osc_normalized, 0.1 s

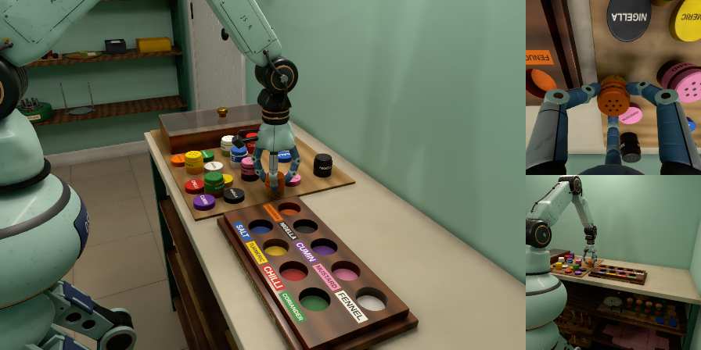R 491 -38 45, 1 0 -100, 50 87 0, 41, tips 0 -28 146, 25 14 146, -25 14 146. Base. Camera 136 -768 494, 36 81 -47, 91 -40 0

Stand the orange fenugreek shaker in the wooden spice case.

[0.000, 0.000, 0.051, 0.000, 0.000, 0.000, 0.63, 0.000, 0.000, 0.000, 0.000, 0.000, 0.000, 0.000, 0.000, 0.000, 0.000, 0.000, 0.000]
